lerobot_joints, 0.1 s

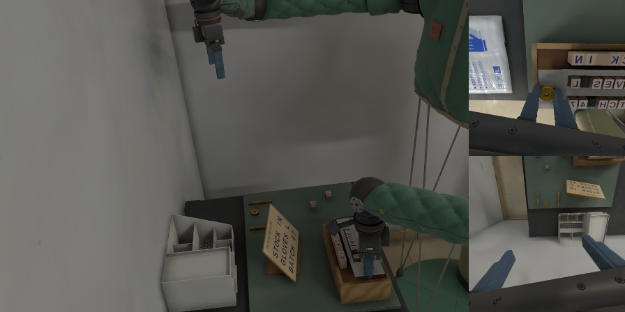R joints 85 38 -67 106 -89 110 -113, 746 -130 528, 0 0 -100, 0 100 0, 110. L joints 56 66 -88 129 60 -76 -138, 511 297 109, 0 0 -100, -41 -91 0, 22. Torso joints 787. Camera 904 1076 961, -12 -85 -51, -97 21 -13
{"right_j1.pos": 84.7, "right_j2.pos": 38.1, "right_j3.pos": -67.2, "right_j4.pos": 105.8, "right_j5.pos": -89.2, "right_j6.pos": 109.8, "right_j7.pos": -113.0, "right_grip.pos": 100, "left_j1.pos": 55.7, "left_j2.pos": 66.2, "left_j3.pos": -88.1, "left_j4.pos": 129.0, "left_j5.pos": 59.6, "left_j6.pos": -76.3, "left_j7.pos": -137.7, "left_grip.pos": 20, "t1.pos": 786.7}

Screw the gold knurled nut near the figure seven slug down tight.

{"right_j1.pos": 84.6, "right_j2.pos": 38.1, "right_j3.pos": -67.3, "right_j4.pos": 105.8, "right_j5.pos": -89.2, "right_j6.pos": 109.7, "right_j7.pos": -113.0, "right_grip.pos": 100, "left_j1.pos": 56.1, "left_j2.pos": 66.2, "left_j3.pos": -88.6, "left_j4.pos": 128.9, "left_j5.pos": 59.7, "left_j6.pos": -76.1, "left_j7.pos": -134.7, "left_grip.pos": 34, "t1.pos": 787.9}
